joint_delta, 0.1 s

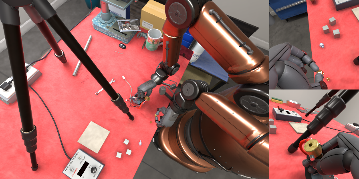R joints 106 47 0 126 -81 -69 26, 121 -476 814, 58 19 -79, 61 -74 28, 0, tips 12 45 101, 18 32 101, 4 30 97, -8 37 47. L joints -50 92 48 83 79 -76 -12, 174 -388 875, -7 -46 -89, -89 -36 26, 2, tips 15 -26 91, 16 -43 92, 6 -38 53, -8 -36 47. Torso joints 140. Camera 358 -435 1466, -38 -15 -91, -49 87 6

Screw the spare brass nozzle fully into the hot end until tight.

R500502500499500500500500t505520488i491482486m500496498r500499500 L495537556422580477604498t501490494i503511492m500500500r500500501
